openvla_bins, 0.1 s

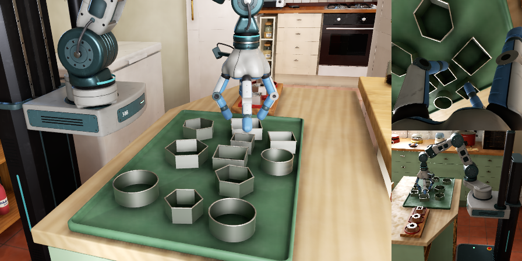R 119 -43 878, 3 92 39, 100 0 -9, 59, tips 0 -39 157, 124 0 138, 0 39 158, -124 0 139. Base. Camera 383, -3 -93 -38

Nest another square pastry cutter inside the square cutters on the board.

126 134 122 128 138 132 93 128 128 128 128 128 128 128 128 128 128 128 128 128 128 128
